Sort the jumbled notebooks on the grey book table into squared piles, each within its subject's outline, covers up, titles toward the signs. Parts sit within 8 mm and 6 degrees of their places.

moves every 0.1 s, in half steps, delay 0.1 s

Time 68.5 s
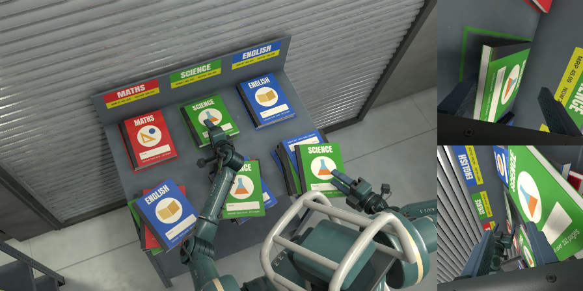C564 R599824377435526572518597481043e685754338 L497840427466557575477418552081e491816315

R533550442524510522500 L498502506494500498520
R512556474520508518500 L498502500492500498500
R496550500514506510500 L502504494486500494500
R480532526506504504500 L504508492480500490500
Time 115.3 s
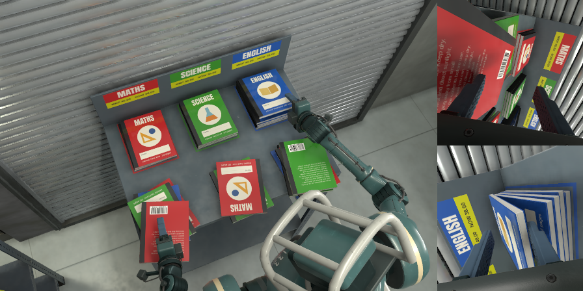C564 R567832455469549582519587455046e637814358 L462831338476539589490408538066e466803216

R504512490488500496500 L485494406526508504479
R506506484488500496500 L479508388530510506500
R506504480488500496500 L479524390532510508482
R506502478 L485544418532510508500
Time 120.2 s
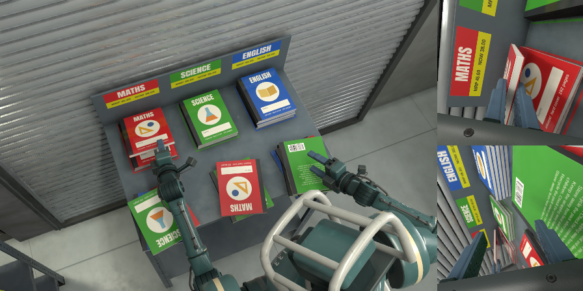C564 R581827395437539567527592472066e679800317 L457827408475535590514593467012e500831294

hold
hold
R494514514502500500500 L496516506502498504500
R490528526 L492532512502498506500
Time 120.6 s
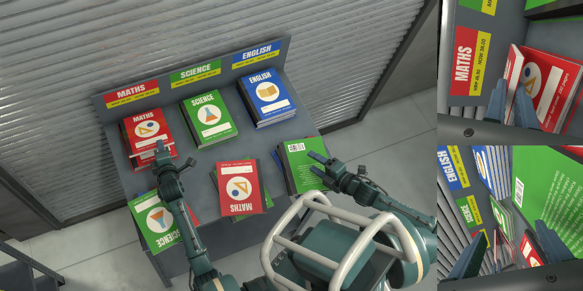C564 R581827395437539568527592472066e679800317 L456827408474535590513594467012e500831294

R492528520 L492530512
R498522504 L496518506500498502512
R502512486
R508506474 L502500498500500500514
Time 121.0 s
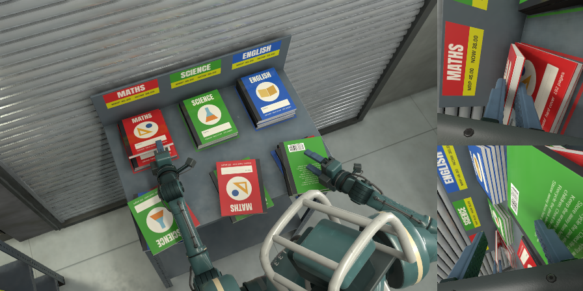C564 R580832398437538568526593473065e676804319 L455832410472534590512594468019e500831295

R514506462 L500498500494500498500
R517506452 L500500502488500496510
R514506456 L502510500486500494500
R510504468 L502524494486500494509
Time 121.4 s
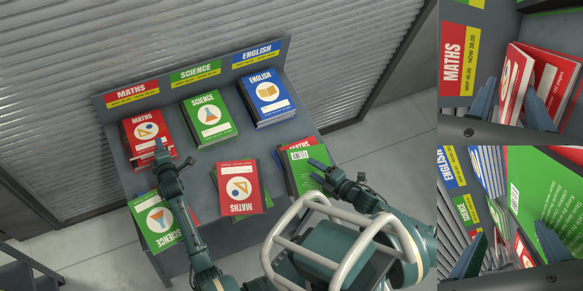C564 R582832390437538568526593473065e678803311 L455833410473540588514592463038e500830296

R508494480 L502532492486500496500
R510484480500500500492 L504534492486500496500
R525482454510508508500 L504528492486500494500e492498502
R545488423520516514478 L502518492486500494500
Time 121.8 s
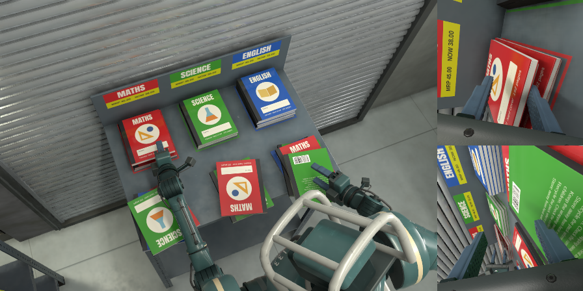C564 R584830385437536569525593474061e680800305 L456840409475550583517587453046e500830297

R555500407524520516500 L504508488488500496500
R553512409524520514500 L506504484490500496500
R545530425524520516487 L508504480492500496500
R533548448526520516500 L508502478
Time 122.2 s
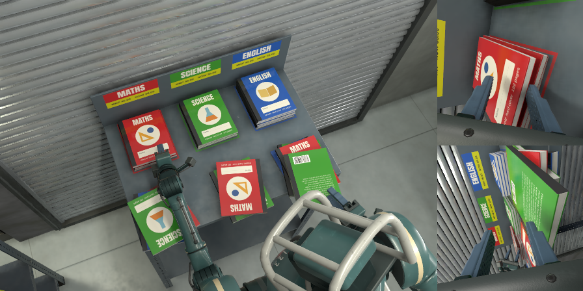C564 R596831366445517582511599487039e664798263 L457841406477557578520582446046e499829297

R514556474522518514500 L504500490498500500500
R500550500516512512500 L494500516
R488534524508506508500 L492500526
R478516544
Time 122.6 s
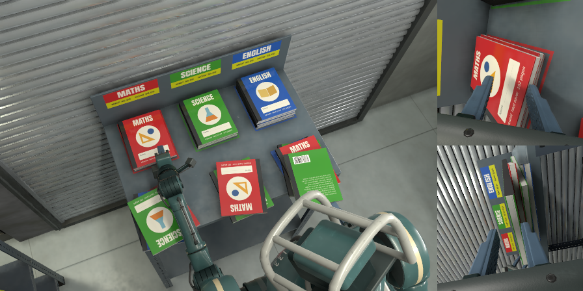C564 R598842362454500589501600501030e639803249 L457841406477559578520581445046e500829297

R478504544500502500470
R486500530
R492500514
R498502504 L500500500
